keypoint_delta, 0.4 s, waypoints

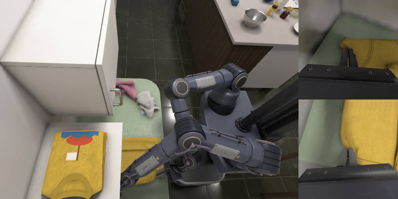R 130 915 109, -56 81 -19, -29 2 96, 5. L -159 911 25, -68 68 -28, -38 0 93, 3. Base. Camera 1735, 8 85 52, 100 -9 0

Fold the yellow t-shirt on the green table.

R497485512507499486506504494 L510473511485485518475484524 B500500500
